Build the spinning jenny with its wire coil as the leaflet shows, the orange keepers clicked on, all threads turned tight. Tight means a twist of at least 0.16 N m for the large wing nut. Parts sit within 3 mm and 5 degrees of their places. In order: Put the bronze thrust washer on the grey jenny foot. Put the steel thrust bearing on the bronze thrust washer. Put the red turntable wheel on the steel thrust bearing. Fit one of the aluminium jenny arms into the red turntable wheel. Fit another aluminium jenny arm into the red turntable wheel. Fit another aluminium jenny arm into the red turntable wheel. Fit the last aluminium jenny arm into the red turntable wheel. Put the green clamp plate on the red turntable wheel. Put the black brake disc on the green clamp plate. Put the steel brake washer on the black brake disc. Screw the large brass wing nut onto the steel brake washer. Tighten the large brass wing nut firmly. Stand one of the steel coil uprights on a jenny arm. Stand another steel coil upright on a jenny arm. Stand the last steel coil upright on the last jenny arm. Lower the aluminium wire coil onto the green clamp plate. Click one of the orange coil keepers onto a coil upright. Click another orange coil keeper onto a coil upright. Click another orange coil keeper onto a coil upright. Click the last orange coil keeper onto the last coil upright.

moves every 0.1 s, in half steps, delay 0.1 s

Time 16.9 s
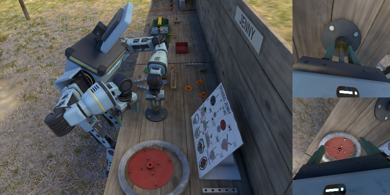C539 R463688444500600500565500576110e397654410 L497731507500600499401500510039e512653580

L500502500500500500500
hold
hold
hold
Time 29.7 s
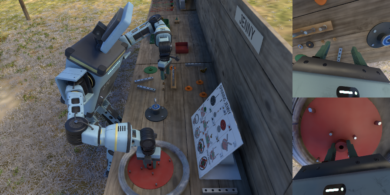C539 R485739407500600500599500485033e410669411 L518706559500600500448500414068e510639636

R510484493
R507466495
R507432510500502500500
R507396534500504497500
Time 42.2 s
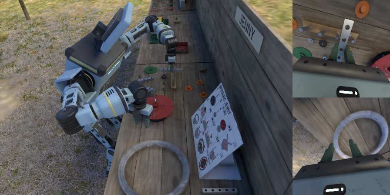C539 R479695438500600500588500453048e408653411 L529711583501600501489501401020e503646655

L418488406e528466422
L418488406e525462414
L420486407499498501500e520464407
L421486406e516466400
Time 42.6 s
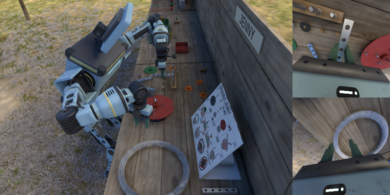C539 R479695437500600500588500453048e408654411 L511709562501600501489501401020e509639638

L421486406499500501500e510468392
L418486406e503472388
L420486407e494476388
L420490407e485478386
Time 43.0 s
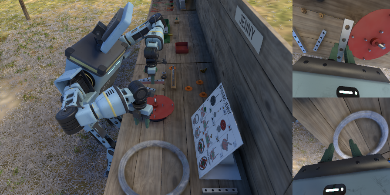C539 R479695437500600500588500453048e408653411 L493706542500600500490500401020e511632615

L420492407e478484385
L429516418499500501500e480500395
L444550434e484516409
L467560459
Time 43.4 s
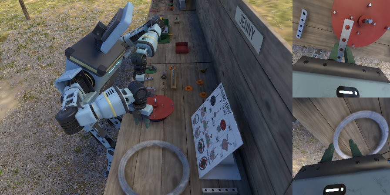C539 R479695437500600500588500453048e408653411 L476706523500600500490500400020e507629590

L488550483
L500530497
L500512500
hold
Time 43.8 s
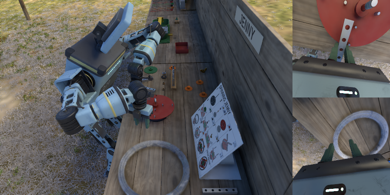C539 R479695437500600500588500453048e408654411 L472717517500600500490500401020e506633581

hold
L501500487
L500502473
L499506466
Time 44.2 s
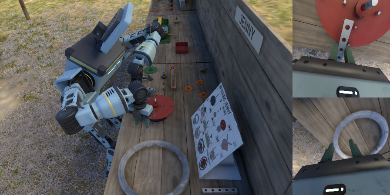C539 R479695438500600500588500453048e408654411 L472717516500600500490500401020e506634580

L499510466500502500500
L499516480
L500520494
L500520500
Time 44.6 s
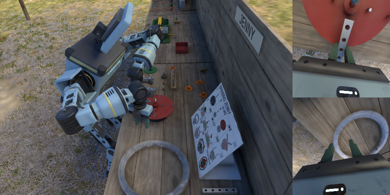C539 R479695437500600500588500453048e408654411 L471719510500600500489500401020e505637574

L500520500
L500520500
L500516500
L500508500
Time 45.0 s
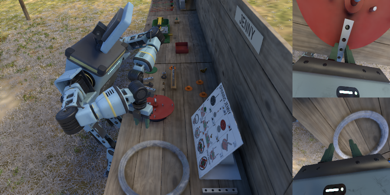C539 R479695437500600500588500453048e408654411 L471724510500600500489500401020e505639573

hold
hold
L500500500500500500500
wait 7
L500500500500500500514
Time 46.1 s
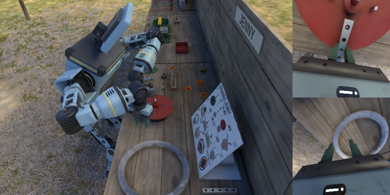C539 R479695437500600500588500453048e408654411 L471725509500600500489500401020e505639572

hold
hold
hold
L500496500
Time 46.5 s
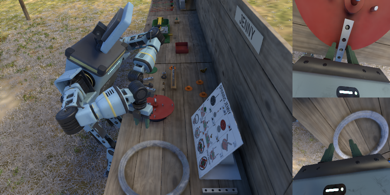C539 R479695437500600500588500453048e408654411 L471725509500600500489500401034e505639572

L500480500
L503464506500502500500
L512450522500510500500
L526448543500518500500
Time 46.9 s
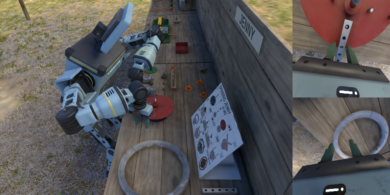C539 R479695437500600500588500453048e408654411 L472719510500600500487500401034e505638574

L547476573500530500500e527488585
L559506595500540500500e534506602
L564518602500544500500e533516615
L564520602500544500500
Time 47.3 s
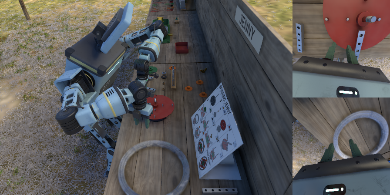C539 R479695437500600500588500453048e408654411 L482715527500600499463499407034e511635592

L562520604501542499500
L562520604501544499500
L564518602501544499500e493526619
L562520601501544499500e483524615
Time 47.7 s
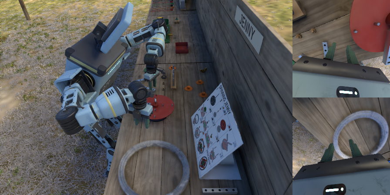C539 R479695437500600500588500453048e408654411 L496720550500600499435499424034e515642619

L559526595501542499500e477528607
L549536583501536499500e478534586
L532540551501522501500e488528549
L514534521
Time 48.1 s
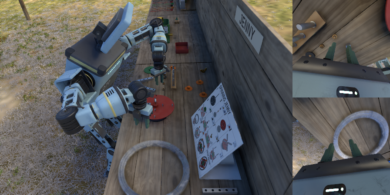C539 R479695438500600500588500453048e408654411 L508726569500600499416500445034e510648642

L503522503501502499500
hold
hold
hold
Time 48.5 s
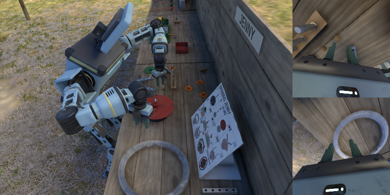C539 R479695437500600500588500453048e408654411 L509730570500600500415500447034e510651644

B500499502
B500495508
B500489516
B500483525
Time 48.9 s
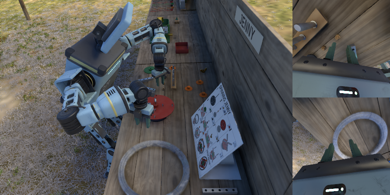C539 R480695438500600500589500454048e409653411 L508730571500600500416500446034e509651644

B501478532
B501474538
B501471543
L500500500 B502468548
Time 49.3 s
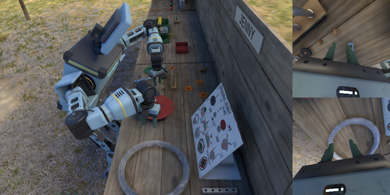C539 R489695437500600500593500464048e419653404 L503730572500600500422500437034e497651646

B502466551
B502465553
B502465554
B502465553
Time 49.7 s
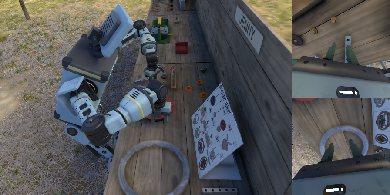C539 R503695438500600500598500479048e438653395 L495730574500600500433500426034e478651646

B501466551
B501468547
B501471543
B501475538
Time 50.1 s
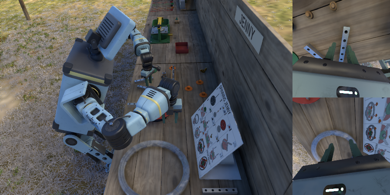C539 R515695441500600500600500494048e459653388 L487730574500600500445500417034e459651642

B501479532
B501484524
B500489516
B500495508
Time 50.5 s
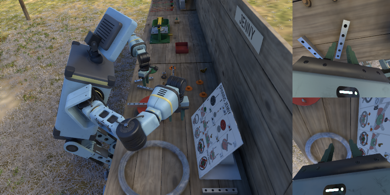C539 R523695444500600500600500503048e473653386 L482730574500600500453500412034e447651639

hold
hold
hold
hold
